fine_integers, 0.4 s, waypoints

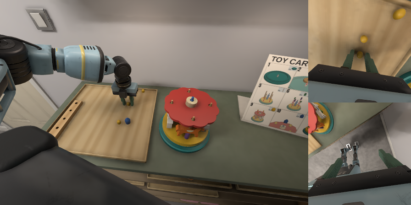R 300 -246 364, 0 0 -100, 0 -100 0, 110. L 538 331 22, 0 0 -100, 27 -96 0, 32. Base. Head 23 46. Camera 176 31 490, 64 27 -72, 39 -92 0
29985,-24619,36402,-31411,4,-4,11000,53832,33128,2157,-31121,-4237,3,3218,0,0,0,3999,8008

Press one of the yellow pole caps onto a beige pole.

29985,-24621,36404,-31411,6,-3,11000,53820,33135,2180,-31121,-4242,5,817,2,0,0,3992,8006
